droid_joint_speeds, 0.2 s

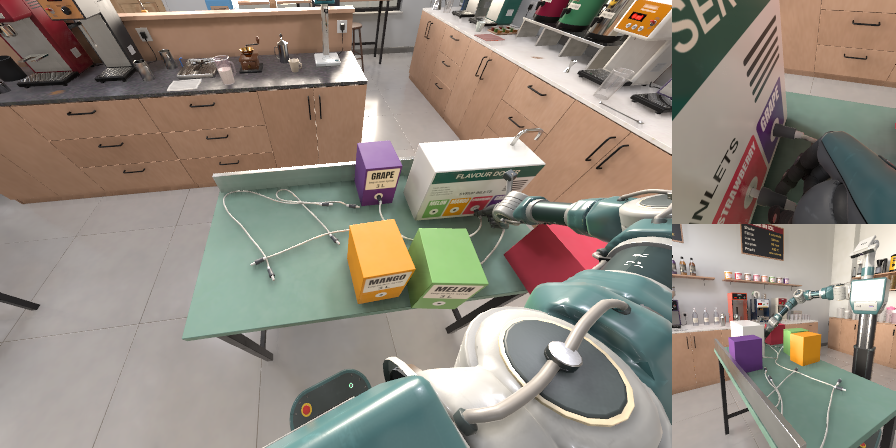R joints 70 87 -118 68 -124 23 -36, 390 -727 55, 60 4 -80, -30 -92 -27, 2, tips 14 36 124, 16 60 125, 7 45 63, -10 43 56, -22 42 51. Torso joints 831. Base. Camera 118 -37 685, 56 -24 -79, -40 -92 0

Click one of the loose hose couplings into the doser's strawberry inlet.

[0.00, 0.00, 0.00, 0.00, 0.00, 0.00, 0.00, 1.00, 0.005, 0.026, -0.011, 0.004, -0.029, -0.015, 0.000, 0.000, 0.000, 0.000, 0.000, 0.000, 0.000, 0.000, 0.000, 0.000, 0.000, 0.000, 0.00]
